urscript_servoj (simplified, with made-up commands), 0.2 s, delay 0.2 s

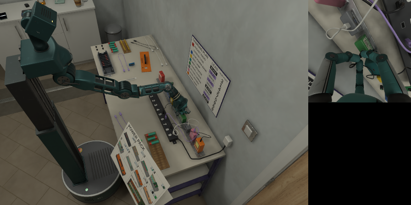R joints 11 53 41 -39 -56 -112, 725 -186 103, 30 -7 -95, -42 89 -20, 3, tips 0 -8 137, 11 6 153, -8 5 137. Torso joints 704. Base. Camera 204 -963 1298, 23 59 -77, 94 -35 1
servoj([0.1930, 0.9272, 0.7217, -0.6759, -0.9769, -1.9471])
rq_move(249)
set_thumb([0.000, -0.008, 0.137])
set_index([0.011, 0.006, 0.153])
set_middle([-0.008, 0.005, 0.137])
set_torso([0.704])
set_base([0.000, 0.000, 0.0000])

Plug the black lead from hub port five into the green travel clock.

servoj([0.1931, 0.9413, 0.6627, -0.6941, -0.9447, -1.9158])
rq_move(255)
set_thumb([0.000, 0.001, 0.130])
set_index([0.002, 0.000, 0.147])
set_middle([0.004, -0.002, 0.127])
set_base([0.000, 0.000, 0.0002])
